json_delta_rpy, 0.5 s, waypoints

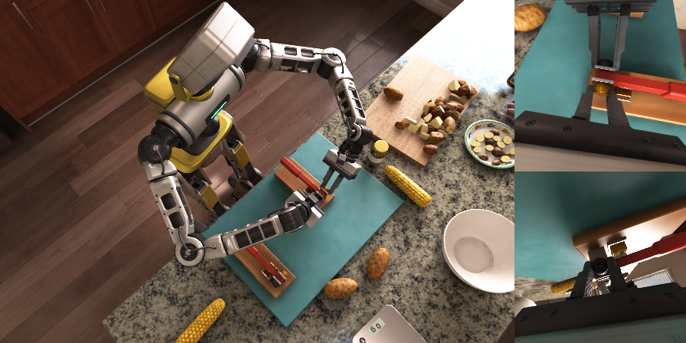R 481 -3 74, 5 71 -70, -97 20 13, 25. L 493 57 71, -4 -71 -70, -97 19 -14, 23. Base. Camera 615 -450 1191, -28 34 -90, 82 57 -4

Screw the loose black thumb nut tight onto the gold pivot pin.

{"right": {"position": {"x": 2.5, "y": 0.5, "z": -0.2}, "rotation": {"roll": 14.5, "pitch": 51.0, "yaw": 6.6}, "grip": 0.00}, "left": {"position": {"x": -1.1, "y": 0.5, "z": -0.2}, "rotation": {"roll": -13.5, "pitch": -48.4, "yaw": 5.5}, "grip": 0.00}}
